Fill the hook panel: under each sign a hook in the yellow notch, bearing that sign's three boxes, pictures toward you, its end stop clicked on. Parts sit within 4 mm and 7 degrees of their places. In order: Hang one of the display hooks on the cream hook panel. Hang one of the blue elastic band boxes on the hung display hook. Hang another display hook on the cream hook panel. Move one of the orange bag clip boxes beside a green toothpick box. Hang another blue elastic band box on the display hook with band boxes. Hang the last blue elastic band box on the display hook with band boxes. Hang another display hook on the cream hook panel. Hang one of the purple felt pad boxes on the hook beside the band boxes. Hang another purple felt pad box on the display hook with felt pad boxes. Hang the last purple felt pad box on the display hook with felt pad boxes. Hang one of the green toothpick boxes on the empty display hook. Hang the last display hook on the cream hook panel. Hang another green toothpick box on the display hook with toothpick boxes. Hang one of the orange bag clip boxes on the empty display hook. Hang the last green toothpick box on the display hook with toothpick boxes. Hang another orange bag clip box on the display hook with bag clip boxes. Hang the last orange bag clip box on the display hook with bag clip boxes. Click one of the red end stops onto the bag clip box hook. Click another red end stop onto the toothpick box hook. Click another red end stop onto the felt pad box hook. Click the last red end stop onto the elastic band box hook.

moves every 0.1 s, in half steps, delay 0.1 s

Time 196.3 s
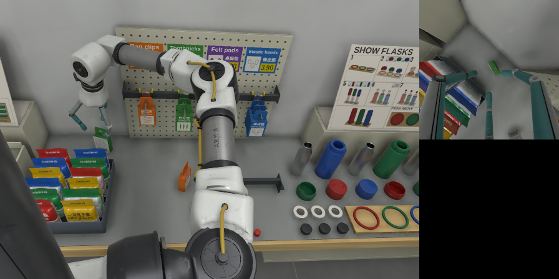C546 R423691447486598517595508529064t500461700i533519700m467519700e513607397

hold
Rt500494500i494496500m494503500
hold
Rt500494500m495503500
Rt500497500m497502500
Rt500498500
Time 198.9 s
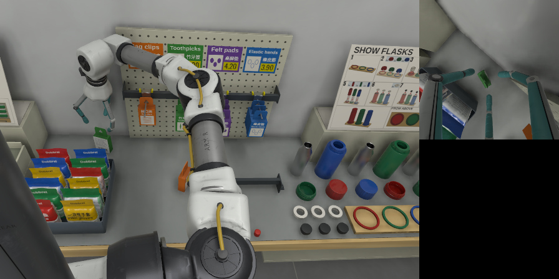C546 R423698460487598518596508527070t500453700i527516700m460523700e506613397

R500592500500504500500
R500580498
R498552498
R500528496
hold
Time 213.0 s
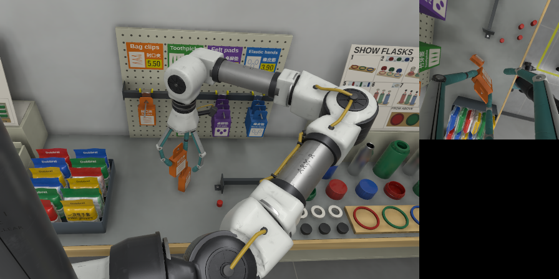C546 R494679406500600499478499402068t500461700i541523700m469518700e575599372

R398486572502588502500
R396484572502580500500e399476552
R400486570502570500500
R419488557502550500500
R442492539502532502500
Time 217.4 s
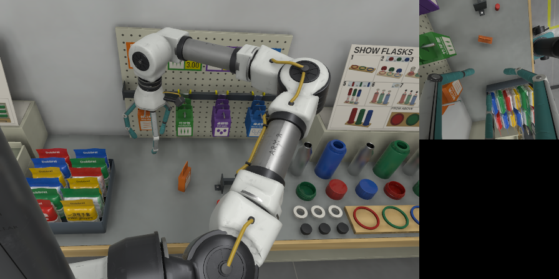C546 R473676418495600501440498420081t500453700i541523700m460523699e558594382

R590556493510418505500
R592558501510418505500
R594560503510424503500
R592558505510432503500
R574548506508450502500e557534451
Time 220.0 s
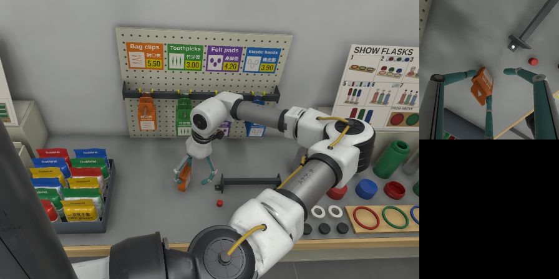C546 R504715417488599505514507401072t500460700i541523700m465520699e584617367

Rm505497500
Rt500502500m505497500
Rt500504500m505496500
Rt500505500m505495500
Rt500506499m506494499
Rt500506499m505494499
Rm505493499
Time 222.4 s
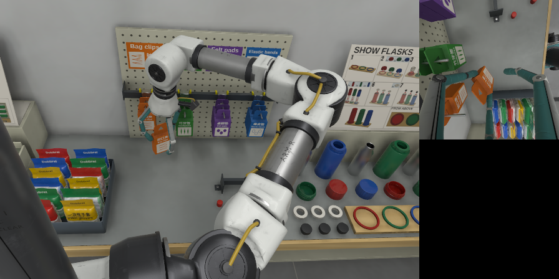C546 R478678424496599511439506421068t500462700i541523700m469519700e562596381

R435488514504542502500
R462490506502522502500
hold
hold
hold
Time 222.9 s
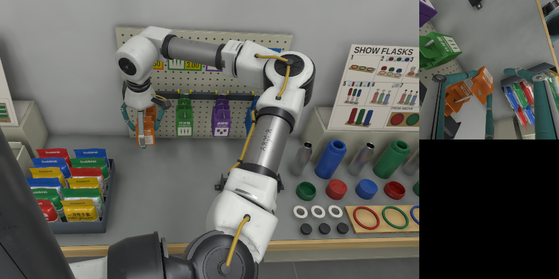C546 R466676428499599514418507443068t500462700i541523700m469519700e549592386

R496498508498502500500
R495498522496504500500
R494496536494504500500
R496496544
R496496544
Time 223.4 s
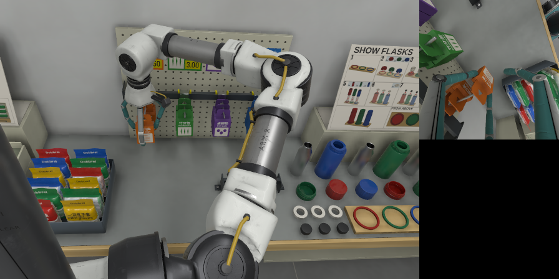C546 R465676431499599512417505444068t500462700i541523700m469519700e547593387

R496498540
R495502526502500500500
R497506512
R498504502
hold
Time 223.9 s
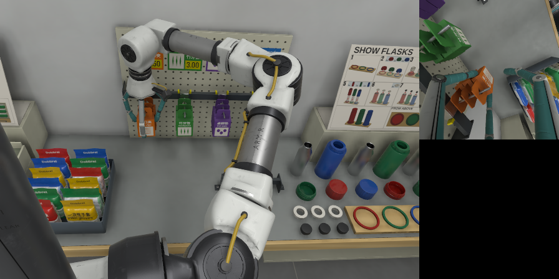C546 R465677439499599511417505444068t500462700i541523700m469519700e544595389

hold
Rt500494500i496498500m496502500
Rt500492501i494496500m493504501
Rt500492501i494496500
Rt500493500i494497499m494504500
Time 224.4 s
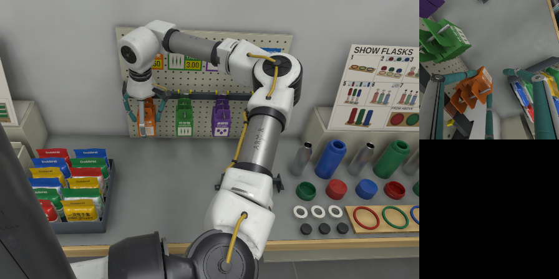C546 R465677439499599511417505444071t500457700i537522700m466520701e544595389

Ri494497499m496502499
Rt500496499i495497500m496501499
Ri496498500m496502499
Ri497498500m496502499
Ri498499500
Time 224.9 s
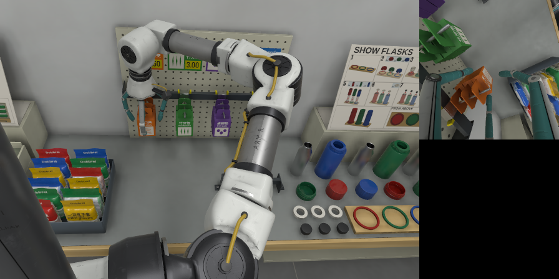C546 R465677439499599511417505445076t500449700i529517699m458524700e544595389

hold
hold
R501486476
R501476452
R504468420
R504474396e535476478
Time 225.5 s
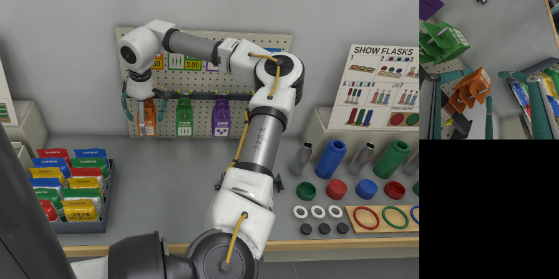C546 R465676436499599511417505445076t500448700i527516699m455526699e546594388

R506486384e539478476
R506498384
R505504406
R504504432
R502502462
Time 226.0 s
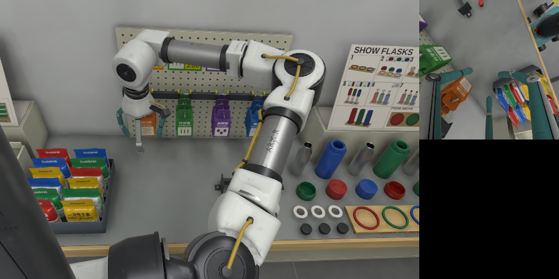C546 R467673414498599512417505445076t500448700i527516699m455526699e553589384

hold
hold
hold
hold
B498503500
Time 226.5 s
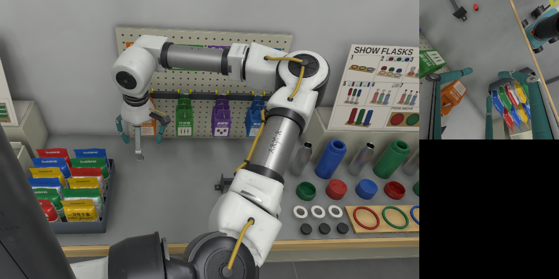C546 R467674409499599511417505445076t500448700i527516699m455526699e554589383

B492510500
B483521500
B475531500
B468540500
B463546500
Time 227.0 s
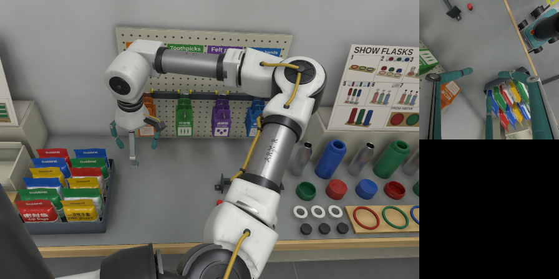C546 R462674402498599511417504445076t500448700i527516699m455526699e547589376

B460549500
B459549500
B460547499
B464542499
B470535500
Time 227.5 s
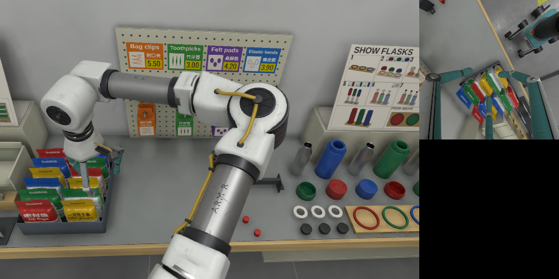C546 R440674376499599511417505445076t500448700i527516699m455526699e527589350

B478526500
B486516500
hold
hold
hold
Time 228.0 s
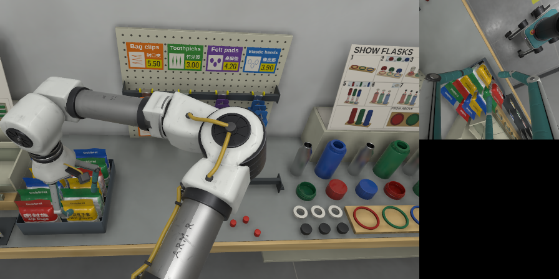C546 R431674363499599511417505445076t500448700i527516699m455526699e519590337

hold
hold
hold
hold
R494498496
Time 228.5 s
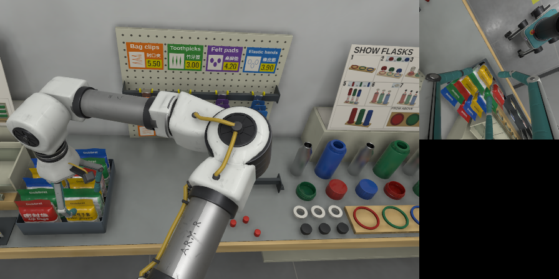C546 R432674364498599511417505445076t500448700i527516699m455526699e519590337

hold
hold
Rt500505500i496498500m504498500
Rt500507500m506496500
Rt500507500i496498500m506496500
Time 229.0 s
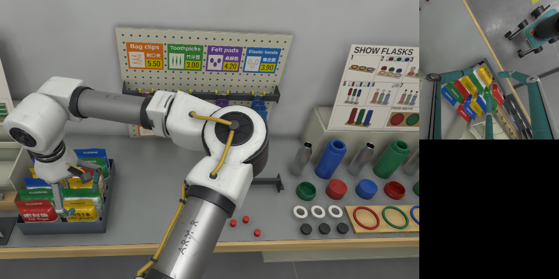C546 R432674364499599511417505445071t500451700i525515699m457525699e518589337

Rt500506500i497498500m505497500
Rt500506500m505497500
Rt500505500m505497500
Rt500505500m505498500
Rt500505500m505498500
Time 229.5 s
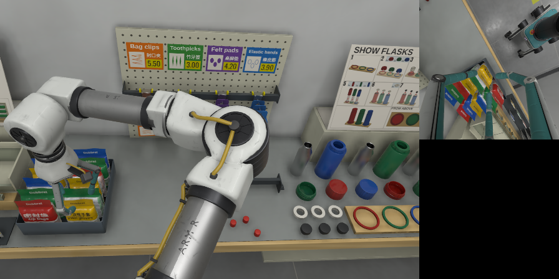C546 R432674364499599511417505445055t500461700i521512699m466519699e519589337

Rt500505500m504498500
Rt500505500m504497500
Rt500505500m504497500
Rt500505500m504497500
Rt500505500m504498500
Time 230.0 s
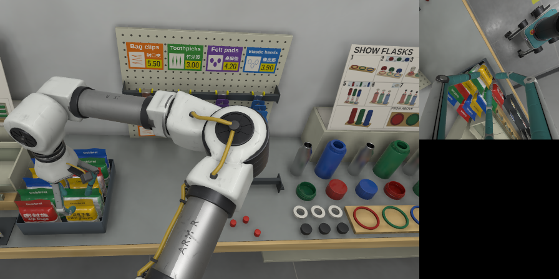C546 R432674364499599511417505445044t500470700i521512699m473516700e519589337

Rt500505500m504498500
R510502501m505498500
R533512510m503498500
R565528522498500500500
R596542535
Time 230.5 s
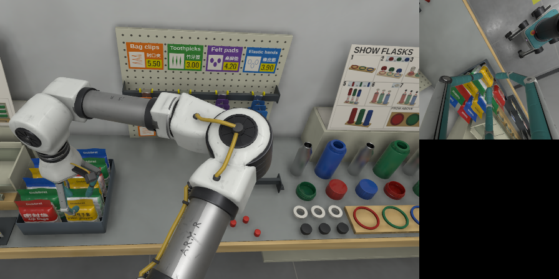C546 R435675365499599511417505445036t500475700i521512699m479512699e520590337

R619550543496500500500
R629554547e589548453
R631556547496500498500
R629556549496500498500
R629556549496500498500
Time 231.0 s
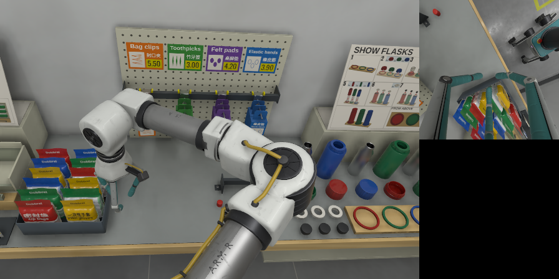C546 R460687375498600508417503444036t500475700i521512699m479512699e538600329

R631556549496500498500
R631556549496500498500e552538457
R631556549496500498500e540530464
R629556549496500498500
R629556549496500498500
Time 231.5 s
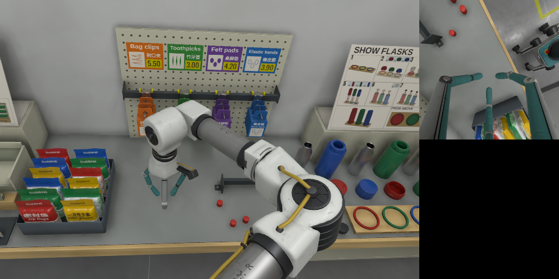C546 R488699385499600504417501444036t500475700i521512699m479512699e549608320

R629554547
R631554547498500498500
R629552545498500498500
R623550545
R602544538498502498500
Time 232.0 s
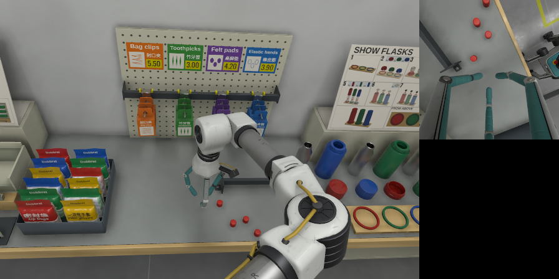C546 R516711395499600501417499444036t500475700i521512699m479512699e553615316

R576532528
R547518515
hold
hold
R500498498
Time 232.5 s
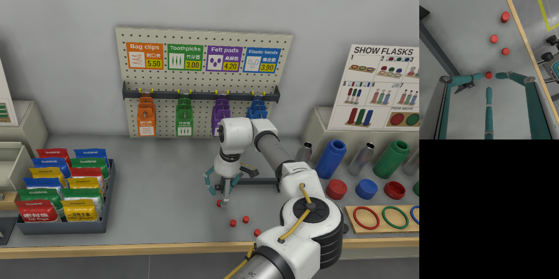C546 R530717400499600499417499445036t500475700i521512699m479512699e553619317

hold
hold
R498520498e492506508
R498540498e489510513
R498552498500498498500
R498546498
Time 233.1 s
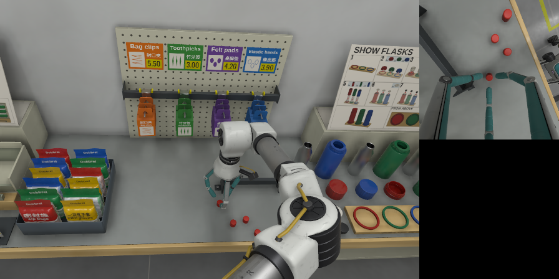C546 R530722401500600500417500445036t500475700i521512699m479512699e552619318

R498530498
R498512496502500500500
hold
R498496498
hold
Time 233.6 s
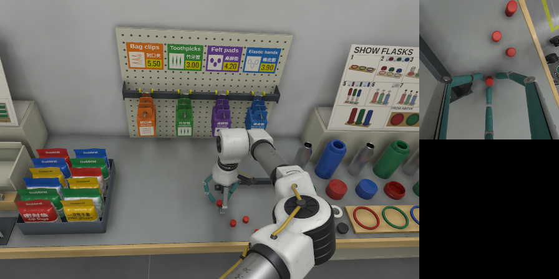C546 R530727401500600500417500444036t500475700i521512699m479512699e551621319

hold
Rt500505500i496498500m504498500
hold
Rt500505500i496498500m504498500
Rt500505500i497498500m504498500
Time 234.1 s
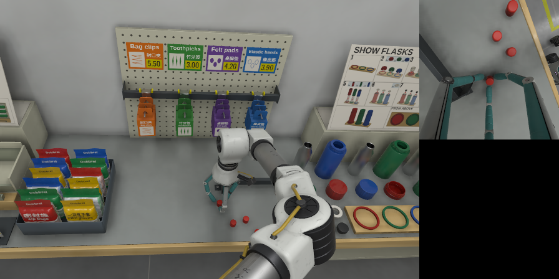C546 R530727401500600500417500444028t500480700i518510699m482510699e551621320

Rt500505500i497498500m504498500
Rt500505500i497498500m504498500
Rt500505500i497498500m504498500
Rt500505500i496498500m504497500
Rt500504498i495497498m505497498
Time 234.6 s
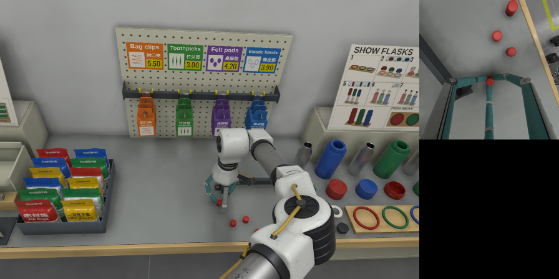C546 R530727401500600500417500444017t500487700i514508699m487508700e551621320

Rt500513494i484490493m517490492
Rt500521490i473484487m528484486
Rt500523490i470483486m530482485
Rt500522491
Rt500521492e502524498
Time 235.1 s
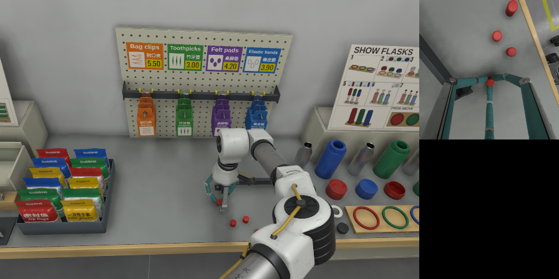C546 R530727401500600500417500444012t500490698i512507699m489508699e551621320

Ri471484486m529480485e506534492
Ri470485486e507546490
Re505544490
Re504542492
Re502540492
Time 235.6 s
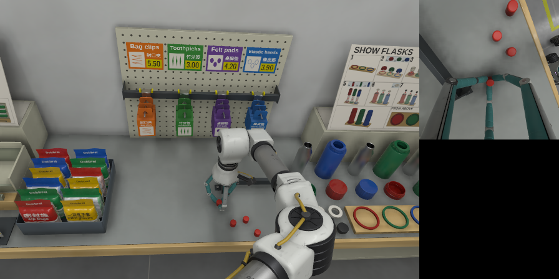C546 R530727401500600500417500444012t500490698i512507698m488508699e552627318

Re500540494
Re500542492
Re498542494
Re498542492
Re496542494
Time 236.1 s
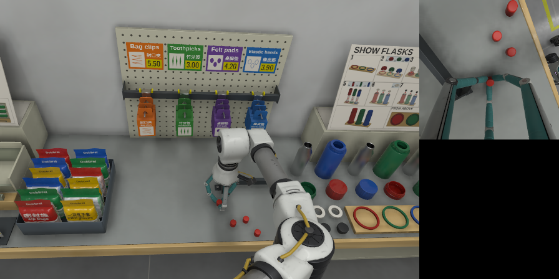C546 R530727401500600500417500444012t500490698i512507698m488507699e553635316

Re494542494
Re492544494
Re490546497
Rt500520493i470485486m530482485e490546497
Re488548497
